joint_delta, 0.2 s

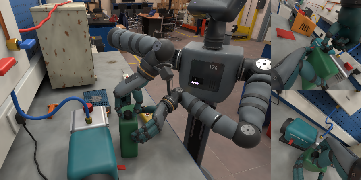R joints 121 35 -101 105 83 -108 116, 453 -166 178, 1 1 -100, 60 -80 0, 10, tips 14 30 124, 15 65 126, 6 45 62, -10 43 56, -22 42 51. L joints 63 1 -92 115 -13 -97 161, 416 -172 112, 53 -79 -30, -83 -56 -1, 96, tips 17 13 122, 22 -112 120, 5 -109 125, -11 -109 121, -28 -103 103. Torso joints 684. Camera 818 71 506, -76 -44 -48, -49 87 -1

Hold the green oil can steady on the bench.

R570385357364662485690490t502513496i503483495m500500500r500500500l500500500 L497500499495503503502497t493484502i499511504m499514502r500510503l500500500 T499
